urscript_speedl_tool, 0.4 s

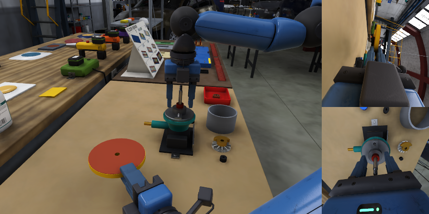R 61 282 600, 0 100 0, 100 0 -1, 52. L -60 321 342, -51 0 86, 0 -100 0, 10. Base. Camera 416, 1 44 90, 100 -1 0

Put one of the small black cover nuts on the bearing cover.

speedl(in_tool([0.012, 0.007, -0.174, 0.00, 0.00, 0.00]), a=5) # right
rq_move(115) # right
speedl(in_tool([0.000, 0.000, 0.000, 0.00, 0.00, 0.00]), a=5) # left
rq_move(255) # left
set_base([0.000, 0.000, 0.000])
